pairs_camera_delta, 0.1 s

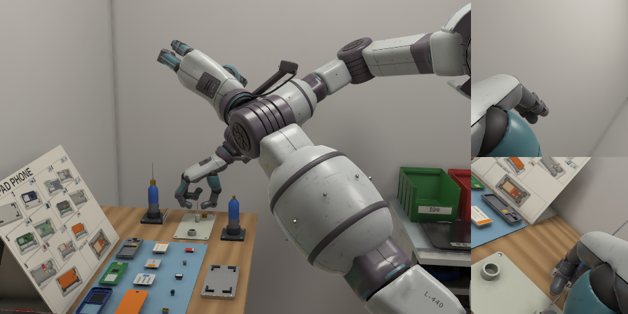R -117 153 1642, -12 96 24, -97 -7 -22, 11, tips 24 36 133, 26 80 135, 8 54 93. L -53 -174 1060, -1 -27 96, 90 42 13, 119, tips 21 14 152, 30 -130 154, 6 -130 154. Base. Camera 630, 2 -96 -27

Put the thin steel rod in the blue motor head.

R: position x=+0 y=+0 z=+0 grip=-2 thumb thumb_x=+0 thumb_y=+3 thumb_z=+0 index index_x=+0 index_y=-3 index_z=+0 middle middle_x=+0 middle_y=+0 middle_z=+0 | L: position x=+0 y=+0 z=+0 | base forward=+0 left=+0 turn_left=+0.0
